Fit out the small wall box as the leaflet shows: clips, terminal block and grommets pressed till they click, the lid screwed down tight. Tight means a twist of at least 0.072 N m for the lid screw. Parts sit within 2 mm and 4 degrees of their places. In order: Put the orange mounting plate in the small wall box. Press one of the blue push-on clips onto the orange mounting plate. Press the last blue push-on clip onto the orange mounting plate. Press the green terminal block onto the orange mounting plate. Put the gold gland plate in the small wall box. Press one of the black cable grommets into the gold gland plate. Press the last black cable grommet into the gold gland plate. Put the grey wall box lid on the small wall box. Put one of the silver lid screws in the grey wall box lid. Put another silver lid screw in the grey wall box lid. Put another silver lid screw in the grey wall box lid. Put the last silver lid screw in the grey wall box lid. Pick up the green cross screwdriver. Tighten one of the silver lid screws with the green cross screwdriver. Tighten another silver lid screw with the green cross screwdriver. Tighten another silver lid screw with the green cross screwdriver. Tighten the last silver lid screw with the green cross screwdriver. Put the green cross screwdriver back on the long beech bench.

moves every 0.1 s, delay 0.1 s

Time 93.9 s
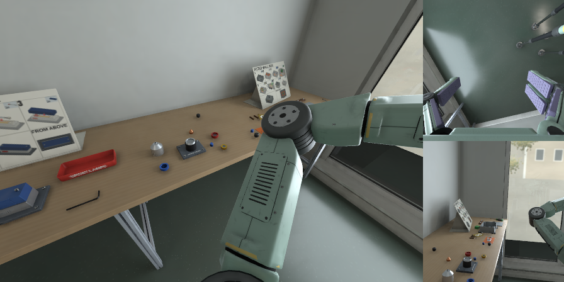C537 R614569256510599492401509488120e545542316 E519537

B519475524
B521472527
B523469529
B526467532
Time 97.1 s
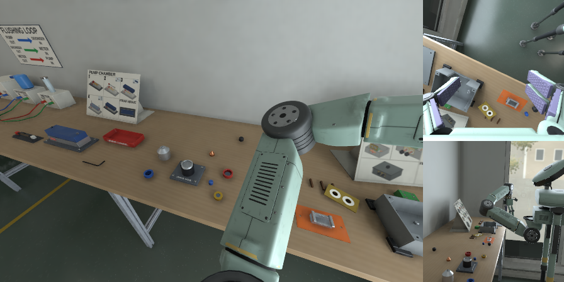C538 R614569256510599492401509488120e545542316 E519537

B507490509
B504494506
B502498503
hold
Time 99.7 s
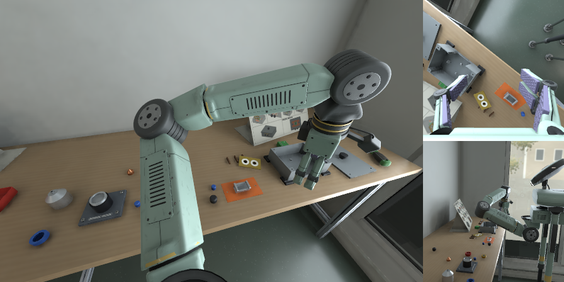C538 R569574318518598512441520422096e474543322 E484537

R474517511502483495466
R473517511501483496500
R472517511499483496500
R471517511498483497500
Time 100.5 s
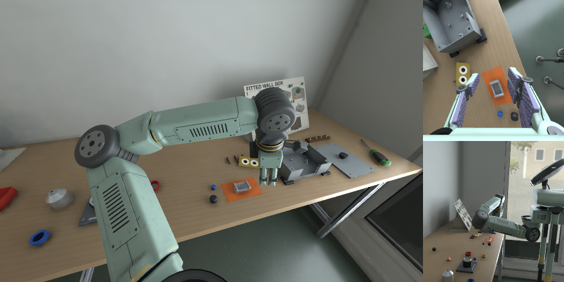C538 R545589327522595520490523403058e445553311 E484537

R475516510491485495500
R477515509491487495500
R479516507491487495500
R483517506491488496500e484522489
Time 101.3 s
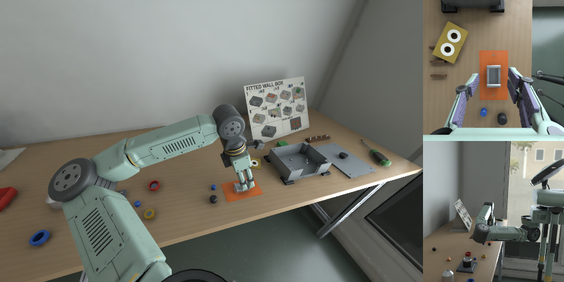C538 R531602332529595507525500403058e430569301 E484537

hold
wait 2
R500507500500499500500
R500515501
R500517501
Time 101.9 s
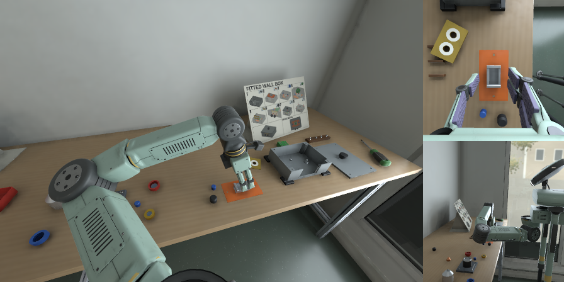C537 R531604332529595507525500403058e430570301 E484537

R500516500
R500514500
R500512500
R500507500
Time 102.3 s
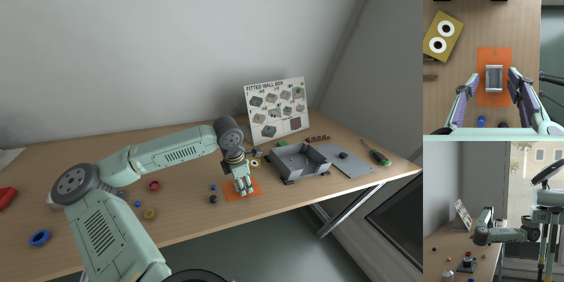C538 R531611332529595507525500403058e429574301 E484537

hold
hold
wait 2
R500500500500500500460
R500500500500500500460
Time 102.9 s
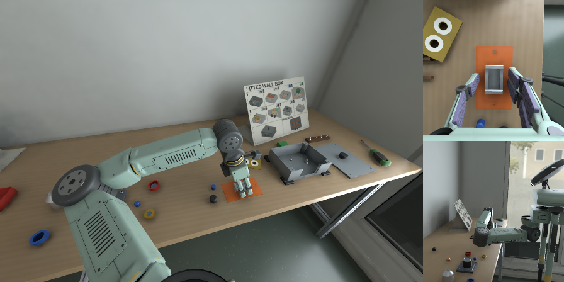C538 R531613332529595508525500403058e429574300 E484537

R500500500500500500460
R500500500500500500460
R500500500500500500460
R500500500500500500463
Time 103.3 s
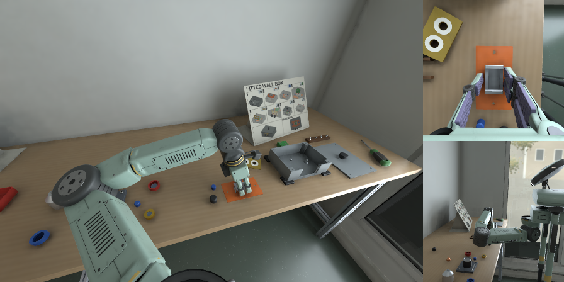C538 R531613332529595508525500403037e429574300 E484537

hold
hold
hold
hold
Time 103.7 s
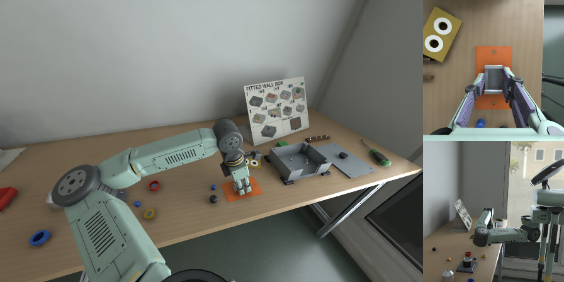C538 R531613332529595507525500403035e429574300 E484537

R500491500502500501500
R500475500504500501500
R504461500507499502500
R510453501509498503500
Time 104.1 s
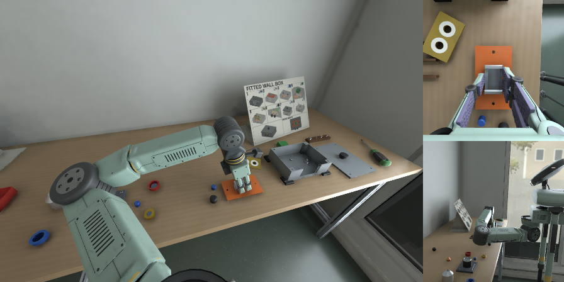C538 R531608332528595510525503403034e429571300 E484537

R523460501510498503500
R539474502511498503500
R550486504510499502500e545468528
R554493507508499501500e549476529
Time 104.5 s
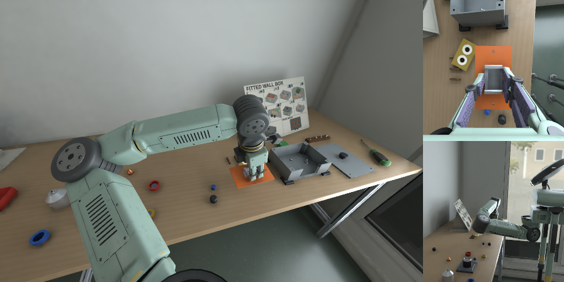C537 R541592333523594525528518406034e439554306 E484537

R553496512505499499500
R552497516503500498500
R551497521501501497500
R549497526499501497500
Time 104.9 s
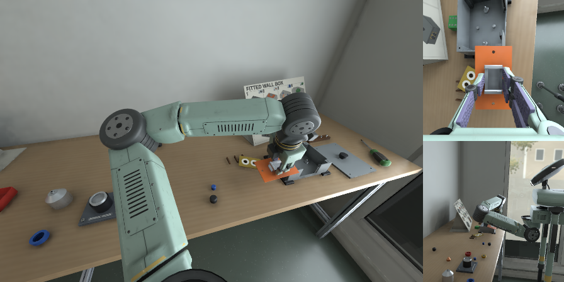C538 R563590338522592533529526408034e460546318 E484537

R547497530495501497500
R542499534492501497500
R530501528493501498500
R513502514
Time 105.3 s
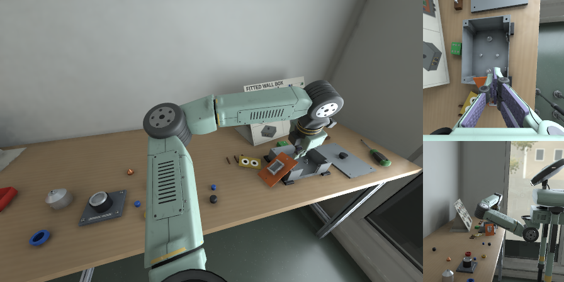C537 R584588350526593526528518406000e479547325 E484537

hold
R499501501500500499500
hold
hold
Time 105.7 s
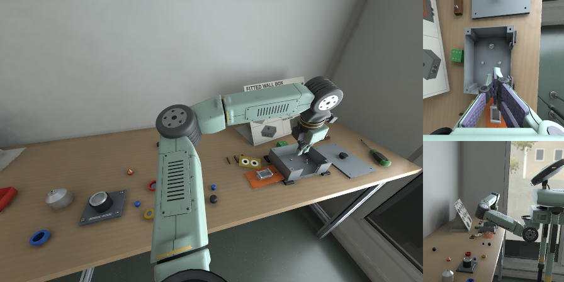C537 R587588354527594523528515405000e483548326 E484537

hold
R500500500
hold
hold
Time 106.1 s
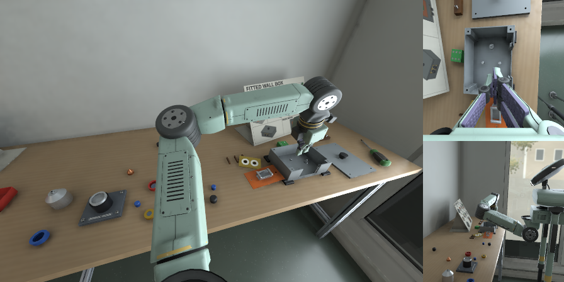C538 R587589354527594523528515405000e483548326 E484537

hold
R487503497502499500540
R474506494504499500540
R463508493503499500540
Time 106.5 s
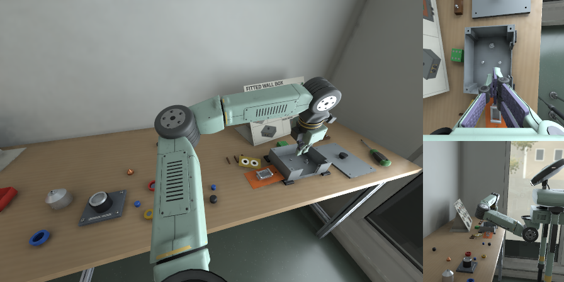C538 R585589353527593524528516405000e481548326 E484537

R458510491501499499540
R456511490498499498540
R457511490494500497540
R462513491490501495533
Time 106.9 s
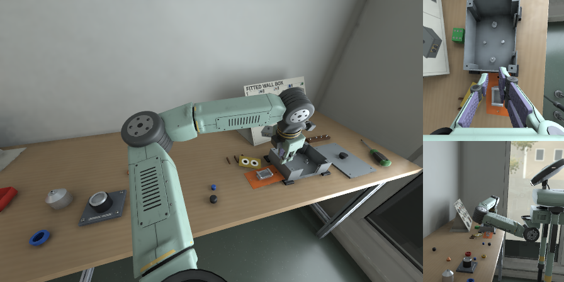C538 R568593349528592527530518406026e462551321 E484537

R471514493489501493500
R484515496491501495500
R495515499494501497500
R500509500
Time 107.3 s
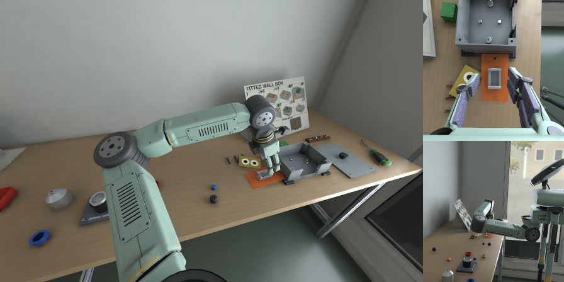C538 R556599346536592514530503405059e448562315 E484537

R500503500
hold
hold
hold
R500508500
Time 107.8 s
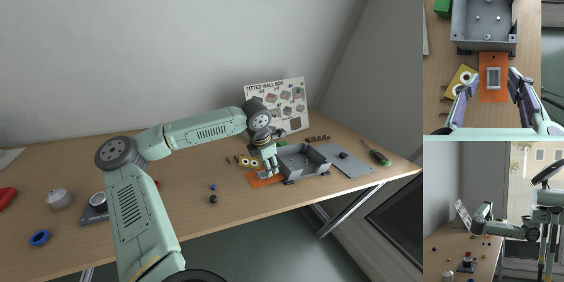C538 R555601346537592512529500404058e447564316 E484537

R499516500
R499518500
R499516500
R500514500
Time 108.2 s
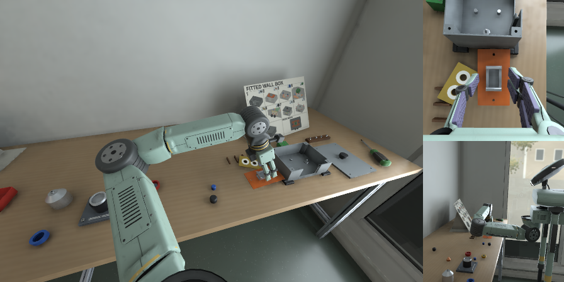C538 R555607346537592512529500404058e447566315 E484537

R500513500
R500508500
hold
hold
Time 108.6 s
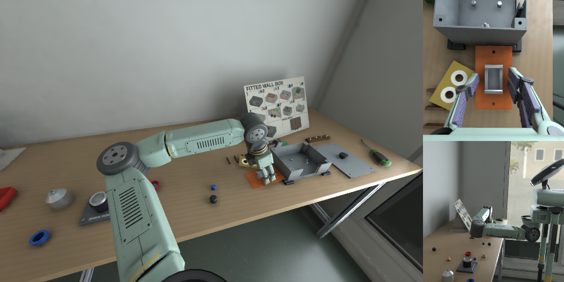C538 R555612346537592512529500404058e446569315 E484537

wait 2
R500500500500500500460
R500500500500500500460
R500500500500500500460
R500500500500500500460
